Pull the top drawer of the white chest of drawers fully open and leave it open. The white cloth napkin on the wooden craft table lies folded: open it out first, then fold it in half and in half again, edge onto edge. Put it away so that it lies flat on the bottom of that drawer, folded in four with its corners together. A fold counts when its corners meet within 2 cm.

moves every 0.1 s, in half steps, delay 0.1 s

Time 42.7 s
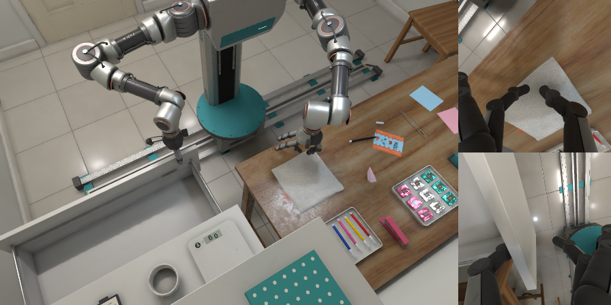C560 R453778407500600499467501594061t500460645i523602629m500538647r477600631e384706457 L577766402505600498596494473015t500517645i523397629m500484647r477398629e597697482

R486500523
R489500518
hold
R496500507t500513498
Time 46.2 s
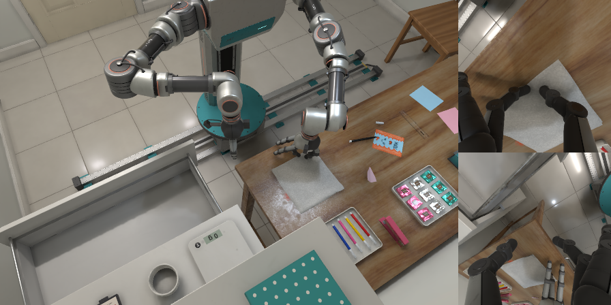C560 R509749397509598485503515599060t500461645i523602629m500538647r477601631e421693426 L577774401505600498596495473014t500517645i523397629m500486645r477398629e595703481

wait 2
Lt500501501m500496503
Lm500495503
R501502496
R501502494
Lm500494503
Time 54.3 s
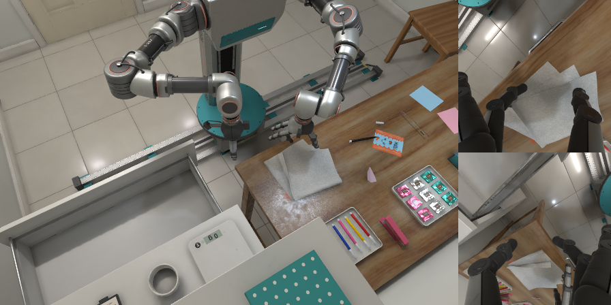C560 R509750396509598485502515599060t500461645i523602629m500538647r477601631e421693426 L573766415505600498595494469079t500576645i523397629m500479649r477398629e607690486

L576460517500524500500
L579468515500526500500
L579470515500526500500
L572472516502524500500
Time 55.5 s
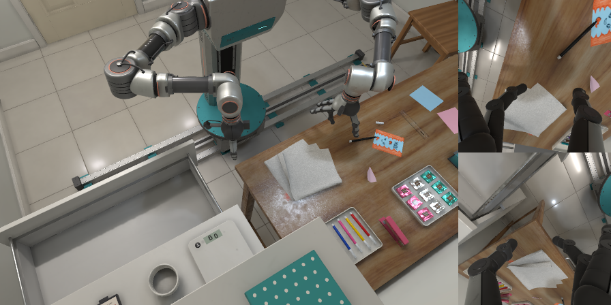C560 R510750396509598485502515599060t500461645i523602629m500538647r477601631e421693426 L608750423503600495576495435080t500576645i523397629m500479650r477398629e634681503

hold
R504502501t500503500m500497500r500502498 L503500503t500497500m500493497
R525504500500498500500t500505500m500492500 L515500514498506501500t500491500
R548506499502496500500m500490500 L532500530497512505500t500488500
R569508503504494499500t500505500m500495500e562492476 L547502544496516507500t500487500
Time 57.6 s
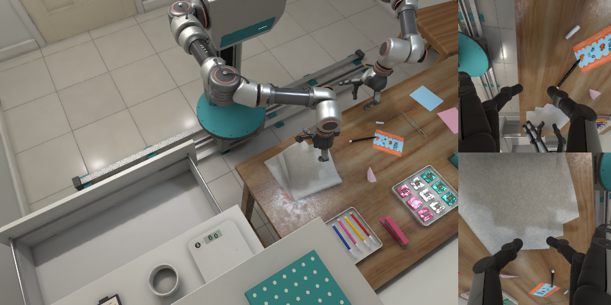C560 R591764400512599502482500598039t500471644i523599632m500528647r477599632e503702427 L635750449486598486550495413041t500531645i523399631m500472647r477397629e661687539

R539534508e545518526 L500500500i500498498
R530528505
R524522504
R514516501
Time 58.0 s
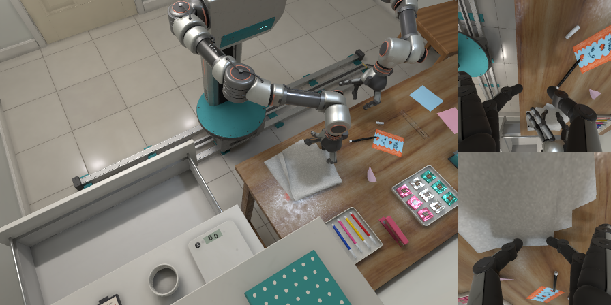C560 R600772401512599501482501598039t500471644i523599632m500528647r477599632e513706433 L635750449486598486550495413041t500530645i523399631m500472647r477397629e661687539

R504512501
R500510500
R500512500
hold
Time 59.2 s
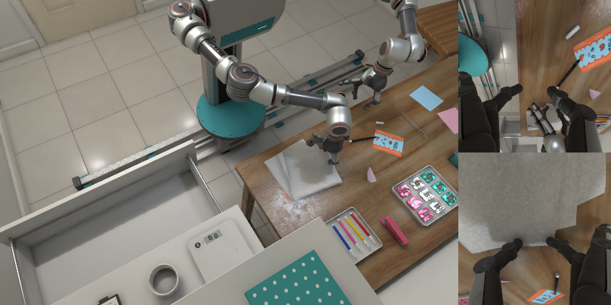C560 R601774402513599501482501598039t500471645i523599632m500527646r477599632e516708435 L635750449486598486550494413041t500530645i523399631m500472647r477397629e661687538

Rm500503502 L501502496
hold
hold
Rt500505500i500503497m500496501r500503497
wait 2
Rt500505500m500495500
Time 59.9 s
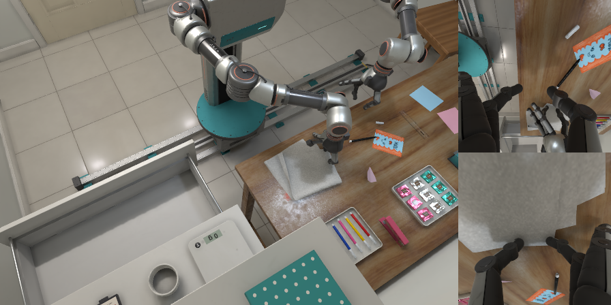C560 R601774402512599501482501598036t500473645i523599632m500527646r477599632e516708435 L635750449486598486550494413041t500530645i523399631m500472647r477397629e661687538

Rt500505500
Rt500505500
Rt500505500
Rt500506500m500496501
hold
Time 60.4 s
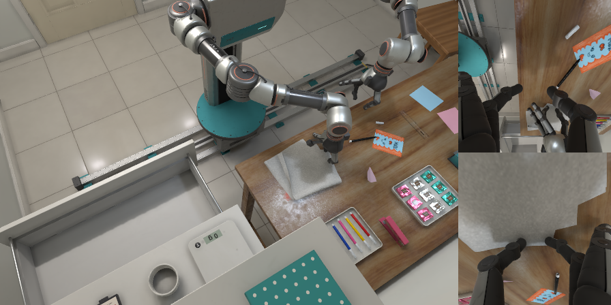C560 R602774402513599501482502598030t500477645i523599633m500525646r477599633e516708434 L635750449486598486550494413041t500530645i523399631m500472647r477397629e661687538

Rt500506499m500496500
Rt500506500m500495500
Rt500506500
hold
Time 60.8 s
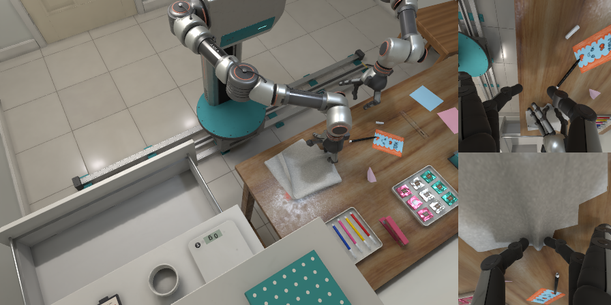C560 R602774402513599501482501598024t500482645i523599633m500523646r477599633e516708434 L635750449486598486550494413041t500530645i523399631m500472647r477397629e661687538

Rt500505500m500496500
Rt500506499m500496500
Rm500496500
Rt500506499m500496500
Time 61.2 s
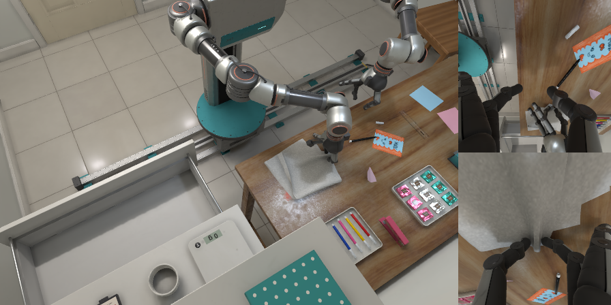C560 R602774401513599500482502598016t500485645i523599633m500519646r477599633e516708434 L635750449486598486550495413041t500530645i523399631m500472647r477397629e661687538

Rt500505500m500496500
hold
Rt500504500m500496500
Rt500505500m500496500
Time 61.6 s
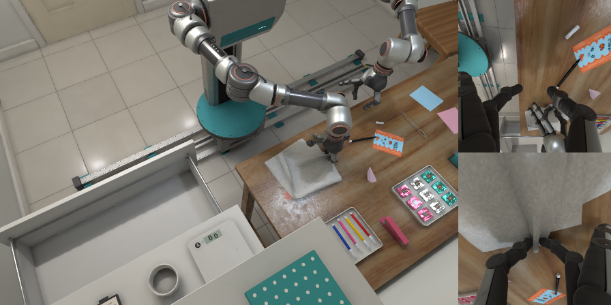C560 R602774401513599500482502598008t500489645i523599633m500515646r477599633e516708434 L635750449486598486550495413041t500530645i523399631m500472647r477397629e661687538

Rm500496500
Rt500505500m500496500
Rt500505500m500496501
Rt500505500m500496500
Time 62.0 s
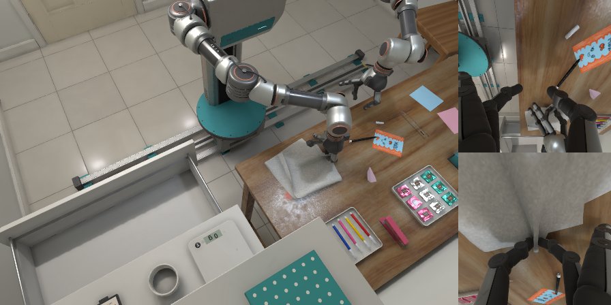C560 R602774401513599500482503598001t500491645i523599633m500511646r477599633e516708434 L635750449486598486550495413041t500530645i523399631m500472647r477397629e661687538

Rt500506500m500495500
Rt500502499m500494499
Rt500503499m500497499
Rt500517492i500502498m500477488r500502498
Rt500529482i500499500m500460472r500499500
Rt500538472i500496503m500450456r500496503
Rt500537473i500495504r500495504
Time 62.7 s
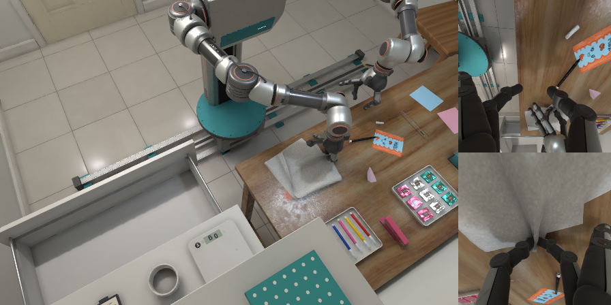C560 R602774401513599500482503598000t500492646i523597634m500509647r477597634e516708434 L635750449486598486550495413041t500530645i523399631m500472647r477397629e661687538

Ri500496503r500496503
Rm500450457r500498502
Ri500498501r500498501
Rr500498501
Ri500498501
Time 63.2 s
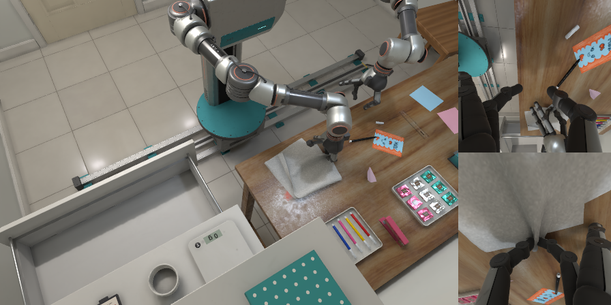C560 R602774401513599500482502598000t500493645i523590639m500509647r477590640e516708434 L635750449486598486550495413041t500530645i523399631m500472647r477397629e661687538

R498506501i500496502
R494490499i500495503
R488468491502498500500i500495503
R482446483500498498500i500495502
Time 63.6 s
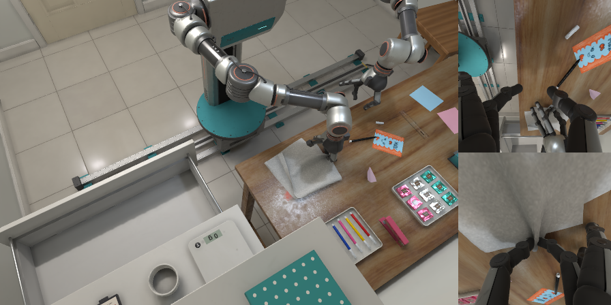C560 R601773401512599501482502598000t500493645i523586641m500510647r477585643e515707434 L635751449485598486550495413041t500530645i523399631m500472647r477397629e661687538

R468438471502496492500t500535476m500452461
R453444457503492486500t500530481i500496502m500458470r500502498e431474462
R443454447505488481500t500525485i500493503m500464477r500501499e413480460
R438464443506486477500t500520490i500493503m500472485r500502499e411492461
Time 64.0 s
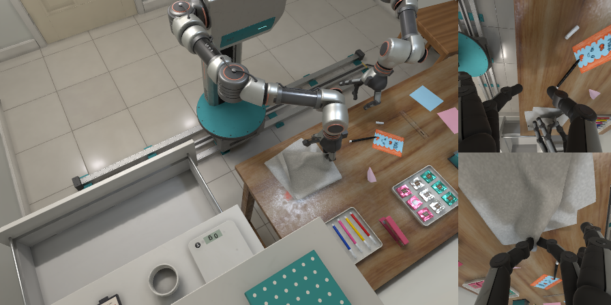C560 R595761395518598502478502598000t500493645i523581644m500510647r477584643e506701428 L635750449485598486550495413041t500530645i523399631m500472647r477397629e661687538

R437468445506486477500i500496501r500504497
R443472449503486478500r500506496
R451478455502488482500i500502499m500472484
R458484461504490484500r500505497
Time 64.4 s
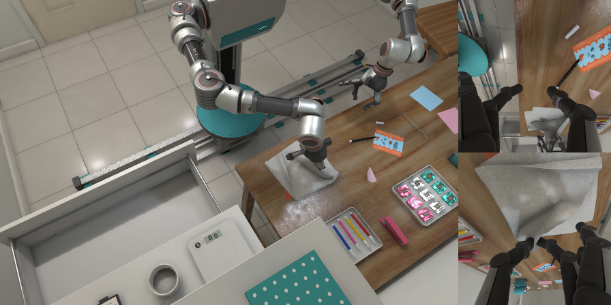C560 R582753383534594508469503595000t500493646i523575646m500510647r477583644e488701421 L635750449486598486550495413041t500530645i523399631m500472647r477397629e661687538

R465486469503492486500
R471488474502494490500
R482492483501496494500i500501500
R494498492
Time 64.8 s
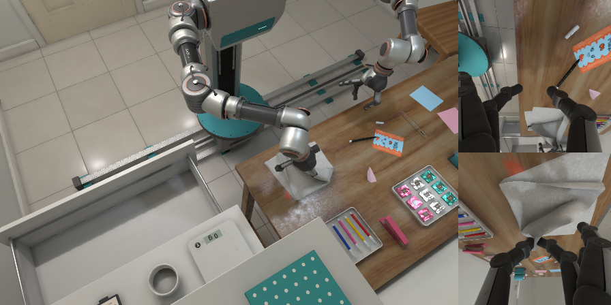C560 R574750375543590513463505593000t500493646i523577645m500510647r477587642e480703419 L635750449486598486550495413041t500530645i523399631m500472647r477397629e661687538

hold
R500500500500500500500
Rr500501499
R500500500
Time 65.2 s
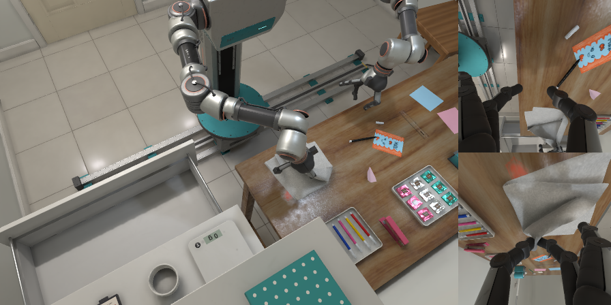C560 R573749374543589513462505592000t500493646i523578645m500510647r477587641e480703419 L635751449485598486550495413041t500530645i523399631m500472647r477397629e661687538

hold
L500502500
L486506488502500499500
L467510473503500497500e480490462
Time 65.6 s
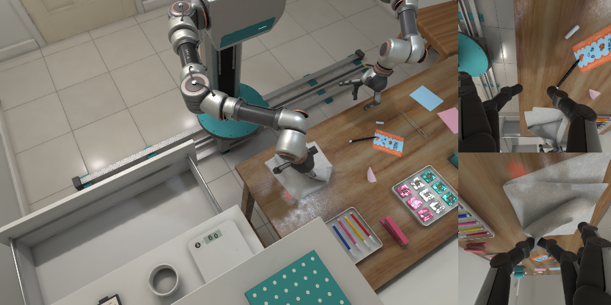C560 R573749374543589513462505592000t500493646i523578645m500510647r477584643e480703419 L635751449485598486550495413041t500530645i523399631m500472647r477397629e661687538

L451514457504500493500
L439518446504500493500
L432522440504500491500
L429522437502500490500
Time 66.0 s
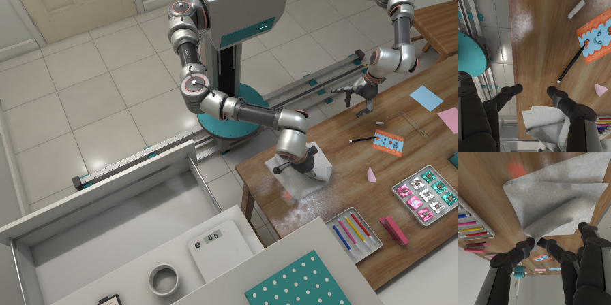C560 R573749374543589513462505592000t500493646i523578645m500510647r477584643e480703419 L626754440489599489549495413041t500530645i523399631m500472647r477397629e654685526

L426522434502502490500
L426522434504502491500
L427524437504500491500
L432526442502500490500
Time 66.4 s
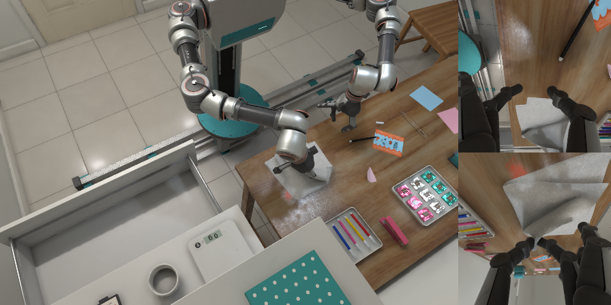C560 R573749374543589513462505592000t500493646i523578645m500510647r477584643e480703419 L610759426496600492548495412041t500530645i523399631m500472647r477397629e640687507

L441526448502500492500
L449528455501500494500
L461536466
L473540477
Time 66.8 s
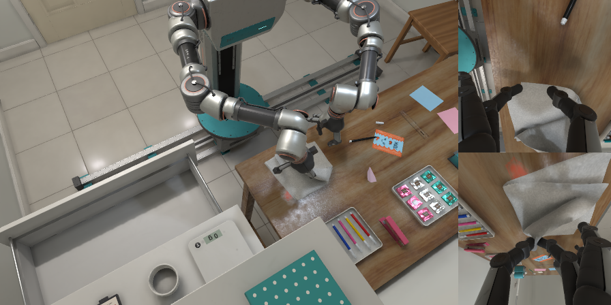C560 R573749374543589513462505592000t500493646i523578645m500510647r477584643e480703419 L597764414502600496548495412041t500530645i523399631m500472647r477397629e624692494

L483536484
L490530489
L493522494
L499514498
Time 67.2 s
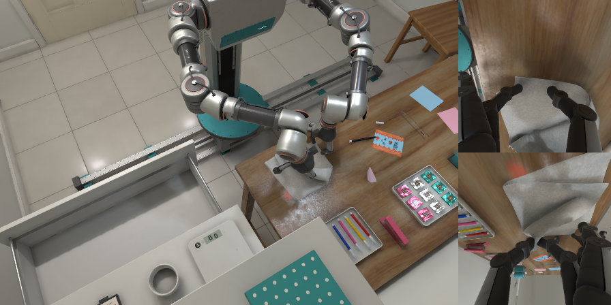C560 R573749374543589513462505592000t500493646i523578645m500510647r477584643e480703419 L592772410502600495548495412041t500530645i523399631m500472647r477397629e618698490

L500512500
L500514500
hold
hold
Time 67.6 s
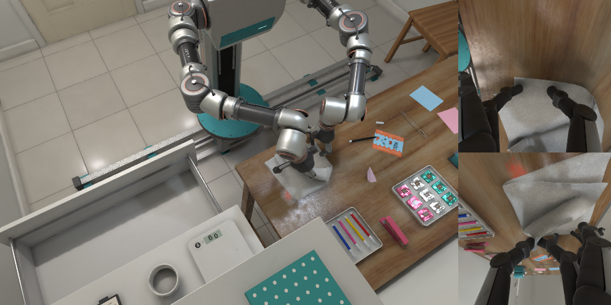C560 R573749375544589513462505592000t500493646i523578645m500510647r477584643e480703419 L592774410502600495548495412040t500530645i523399631m500473646r477397629e618699489

L500512498t500499500i500498498m500500501
Lt500495500m500503501
hold
hold
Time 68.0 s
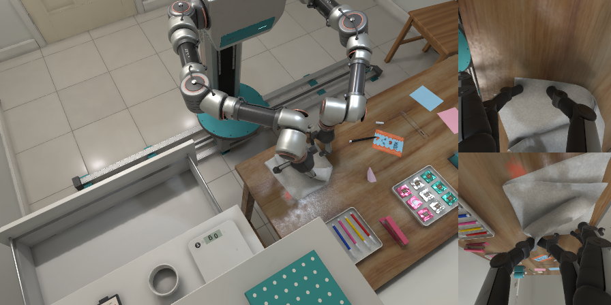C560 R573749375544589513462505592000t500493646i523578645m500510647r477584643e480703419 L592774410502600495548495412037t500528645i523400631m500474645r477397629e617699489

Lt500495500m500503501
hold
Lt500496500
Lt500496500m500502501
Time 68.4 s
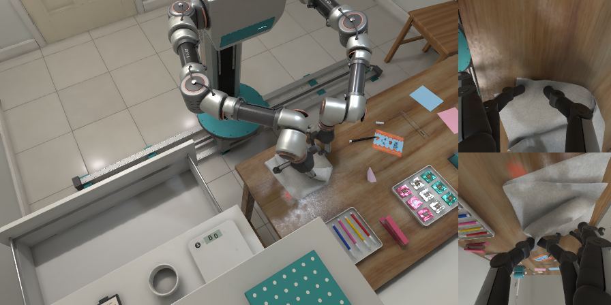C560 R573749375544589513462505592000t500493646i523578645m500510647r477584643e480703419 L592774410502600495548495412029t500524645i523400631m500477645r477397629e617699489

Lt500496500m500502502
Lt500496500
Lt500496500m500501502
Lt500496500m500502501
